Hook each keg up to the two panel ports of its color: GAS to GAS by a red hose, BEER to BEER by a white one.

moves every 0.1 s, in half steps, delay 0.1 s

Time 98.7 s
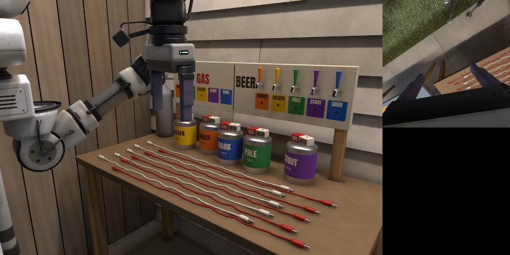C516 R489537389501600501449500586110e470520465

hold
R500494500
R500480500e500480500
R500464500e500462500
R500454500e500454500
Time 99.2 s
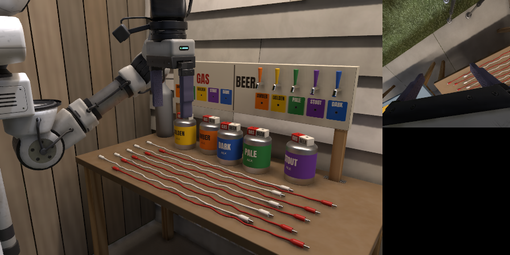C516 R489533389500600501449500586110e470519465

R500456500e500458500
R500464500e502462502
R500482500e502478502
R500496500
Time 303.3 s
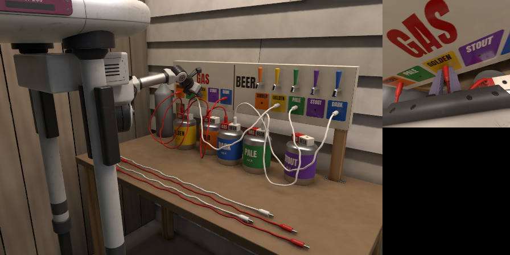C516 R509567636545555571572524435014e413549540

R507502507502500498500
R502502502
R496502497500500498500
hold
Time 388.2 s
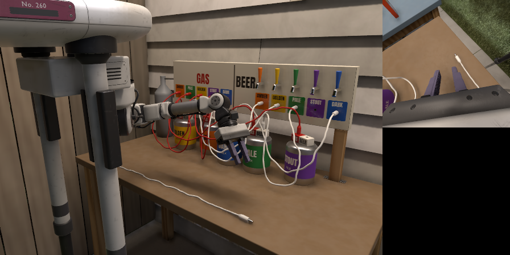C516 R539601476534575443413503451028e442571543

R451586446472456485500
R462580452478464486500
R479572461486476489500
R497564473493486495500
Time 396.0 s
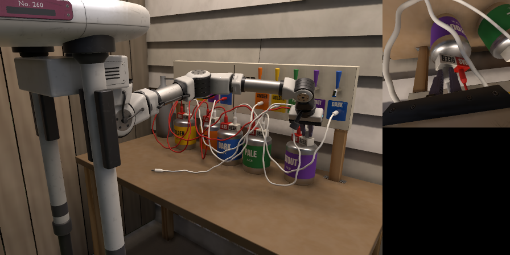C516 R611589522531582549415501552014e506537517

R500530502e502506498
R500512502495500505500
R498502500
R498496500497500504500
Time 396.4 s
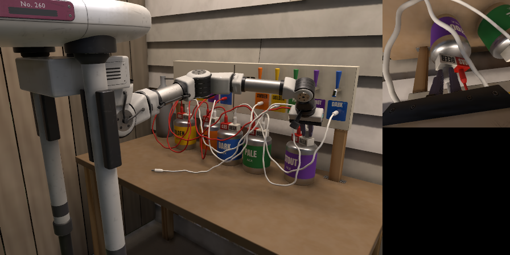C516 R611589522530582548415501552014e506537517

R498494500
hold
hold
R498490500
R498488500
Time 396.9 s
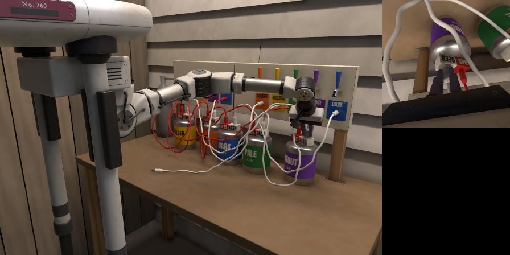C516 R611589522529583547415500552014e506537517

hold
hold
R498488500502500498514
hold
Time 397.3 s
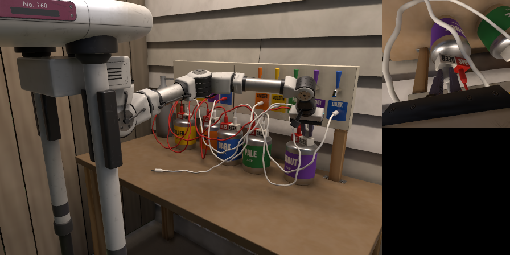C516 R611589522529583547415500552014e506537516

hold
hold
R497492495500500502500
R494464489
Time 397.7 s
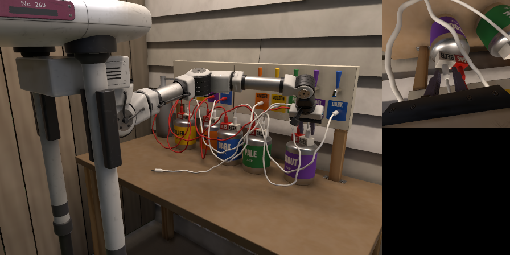C516 R610587522530583548415500552028e506536516

R481430480500506500508
R464408473502514502500
R442404473503530505500
R417414474505550507500e406454557
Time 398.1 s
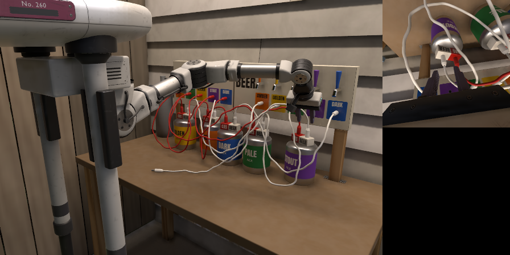C516 R605571518532583546419499558036e502528518

R396440480504560509500
R381470485502558513500
R372502488499548516500
R369526493498534520500
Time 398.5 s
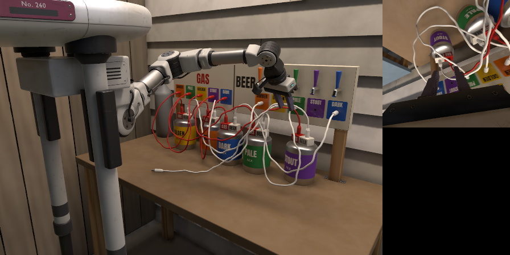C516 R582560514543584534448492585036e480521530

R370544498496524522500
R372556500494518523500
R373562502493514525500
R375566503495510526500e417526519
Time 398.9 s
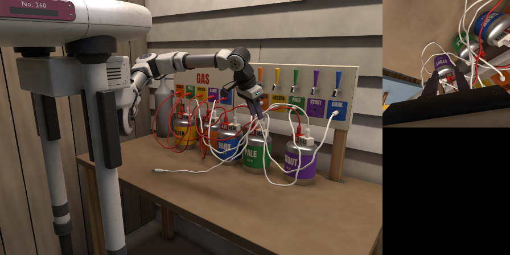C516 R555569513535590525465488593036e458523539

R377570503495506526500e420530515
R377574505495504526500
R378576507495502527500
R378574509495500527500
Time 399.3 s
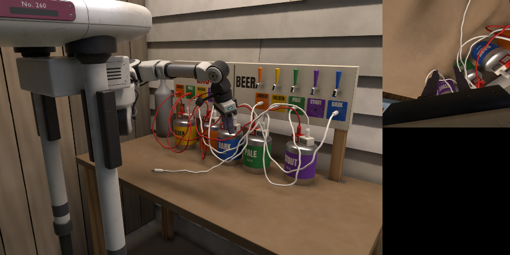C516 R530584514520596521472485595036e440528542

R379574514494500531500
R380574520494500533500
R381572528491500539500
R383570537489498545500
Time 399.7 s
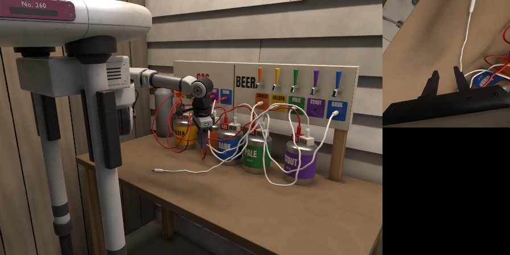C516 R504599518498598517476483595036e425532541

R391568550486494552500
R404562567484492562500
R423552583481492568500e561498514
R448538592478490571500e597490516
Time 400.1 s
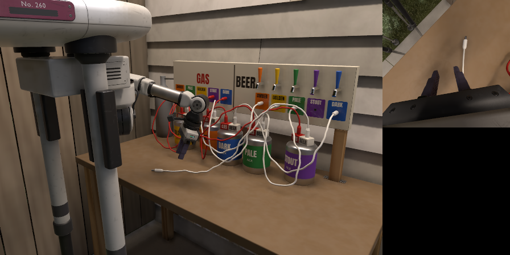C516 R483613529459591506479484596036e420535541

R464530593479490567500e620490513
R471530586482492560500e612518511
R473536564487494546500e580542509
R477548536493498527500
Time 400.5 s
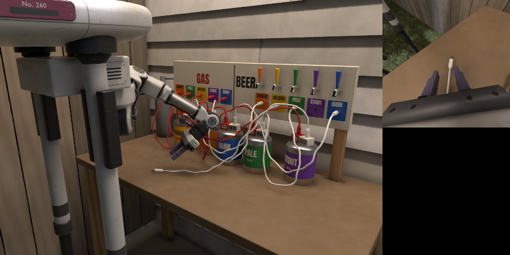C516 R474620547423563489478490597036e441535543

R481548515498500512500
R485538503
R492524500
R498512500502502500500
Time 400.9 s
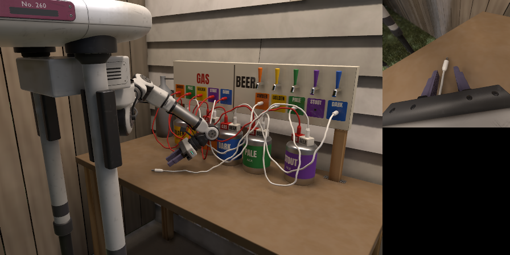C516 R470629550418556487478490597036e446544545

hold
hold
hold
hold
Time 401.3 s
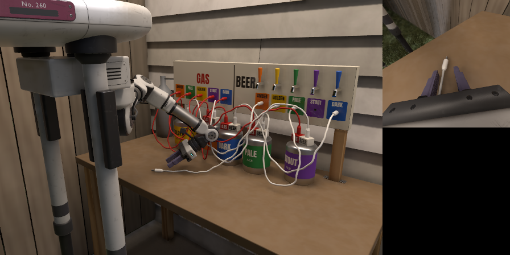C516 R470630550418555488479489597036e447544545

hold
R489502496496512499491
R477504494490526498500e473502501
R473506491490530498500e442542503
Re449552502
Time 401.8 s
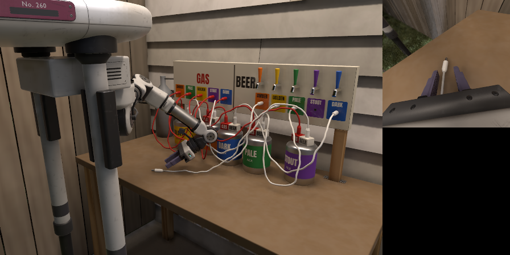C516 R468630549417556494488493599031e444544545

hold
R500500500500500500500
hold
hold
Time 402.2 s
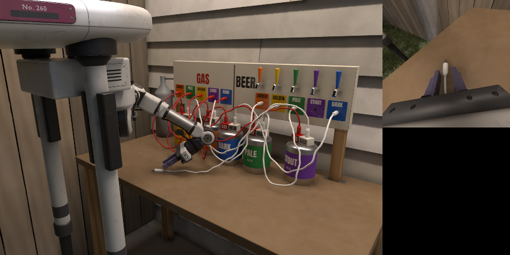C516 R466630549417556499495495600027e438551545

hold
hold
R482508497504496501506e496492499
R467518494506494501500e494484499
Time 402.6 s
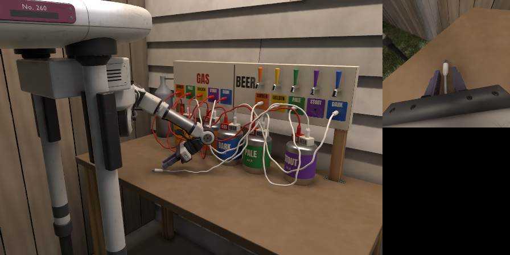C516 R466631548417557499495494600027e438551545

R465526493506494501500e502478498
R476526497e508482500
R488518500e510490500
hold
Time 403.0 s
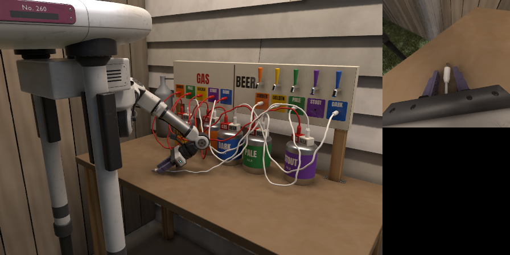C516 R460636547417556498492491599033e438547545

hold
R500500500500500500467
hold
hold
hold
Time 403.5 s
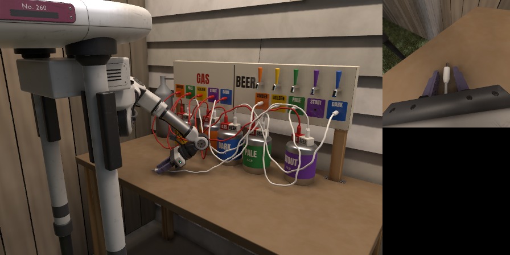C516 R459636547417556498492491599031e438546545

hold
hold
hold
hold
R508474500500498498500
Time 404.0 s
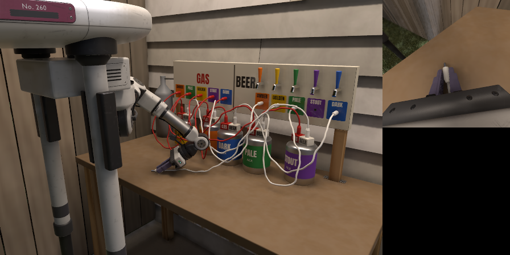C516 R459636547417556498492491599014e438546545

R519450497502494492500
R528446491505480473500
R533458486511468455500
R531474486517460444500
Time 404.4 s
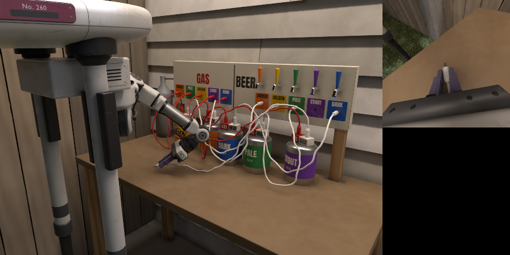C516 R463628547422563494485490598014e435540544

R529490485521456441500
R529498489527456444500
R528498491533458447500
R528494491536456450500
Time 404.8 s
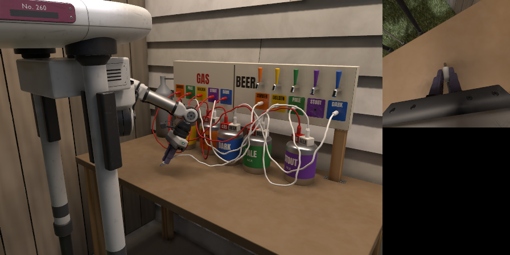C516 R469625544457589488452489587014e414534539

R530488492539454455500e422492461
R539480489542450463500e450490472
R548472483540444471500
R558462474532438480500
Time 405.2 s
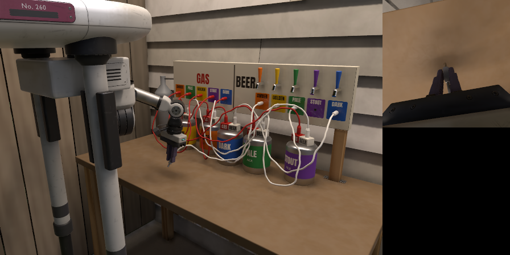C516 R476622541489599506422487562014e399532531

R567452468525432486500
R579442460514426492500
R587436451503424494500
R594432445491426494500
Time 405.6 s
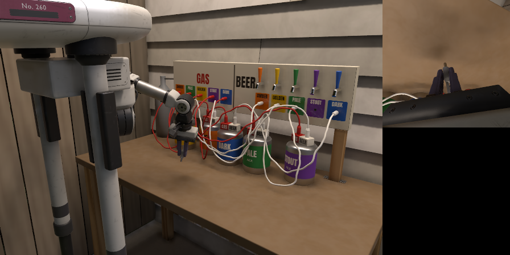C516 R490613535493597521402489516014e410527535

R599430442481428492500e588520529
R601430442474430489500e575532525
R603430442470434484500e564522516
R605428443472436478500
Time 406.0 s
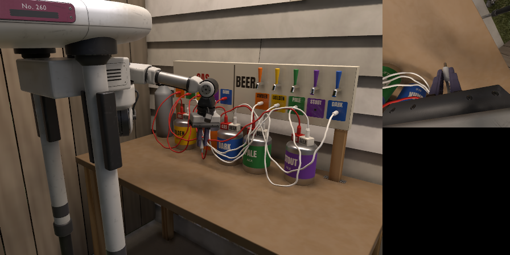C516 R510598523490599505407492465014e429528540

R607426443472436474500
R610428448475436471500
R613428452475436469500
R614432459478434465500
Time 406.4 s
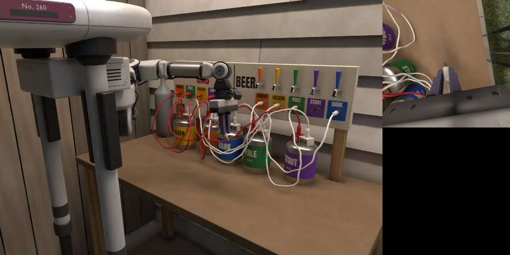C516 R532583512510598485431495428014e439527541

R614436467482434466500
R614440477484434464500e536484493
R615446485486434465500e542490494
R611454497488432465500e548498495
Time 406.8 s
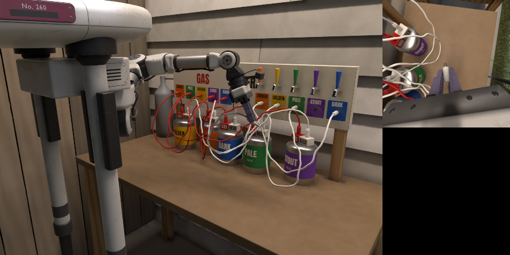C516 R556569504540590483471495404014e447524540

R609462507490432466500e552496492
R604474522490432466500e558508493
R599484535490432466500e565516492
R595496547490432466500e565516490
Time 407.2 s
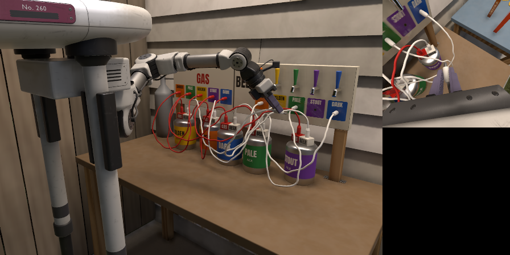C516 R579561505564577502517487402014e459524538

R589502554490434466500
R581506556494438468500
R571508556497444473500
R563512553500456478500
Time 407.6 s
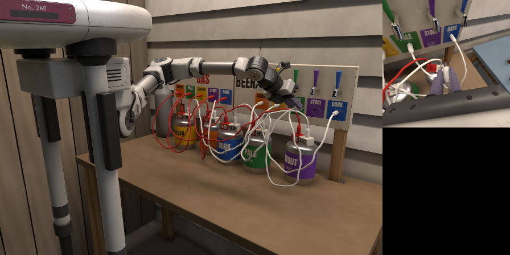C516 R598560515573561529555471422014e473527535

R555516551501466482500
R547520550502480490500
R540522546503490496500
R529520538
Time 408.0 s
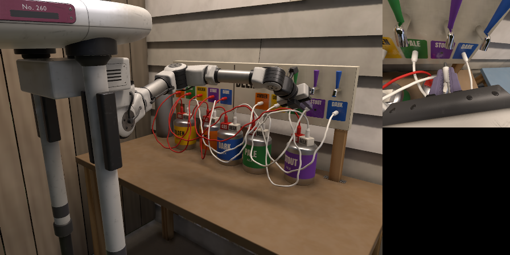C516 R610563525571553547569462438014e486532531

R519516526
R510508514
hold
hold
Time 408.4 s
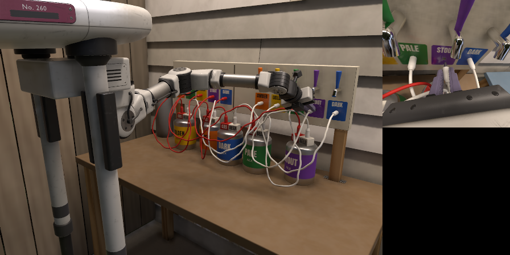C516 R615566530571552548569463438014e489535530

hold
hold
hold
hold
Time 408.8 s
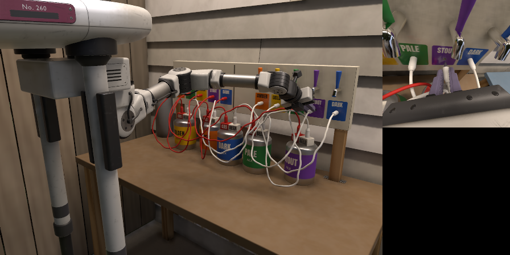C516 R615566531571552548569463438014e488535530

R505498507
R511498514
R517506518
R517512516
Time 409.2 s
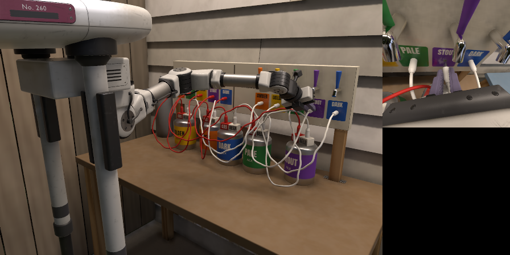C516 R616566532570552548570463439014e489536530

R514508513e507500495
R510500510
R508498510
R508498512
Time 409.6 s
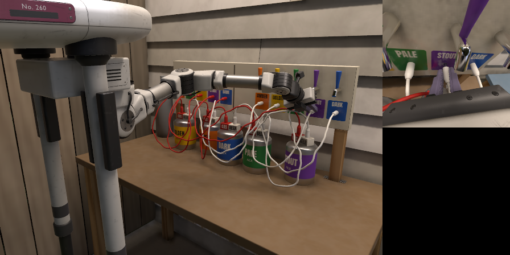C516 R619567534570553548570463439014e491536529

hold
hold
R506498509
hold
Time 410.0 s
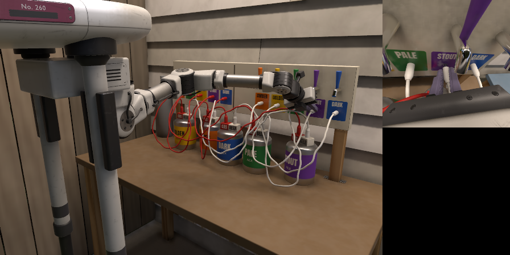C516 R619567535570553547570463439014e491536529

R506498509
R513498515503500496500
R518500522503498494500
R523500527505498495500
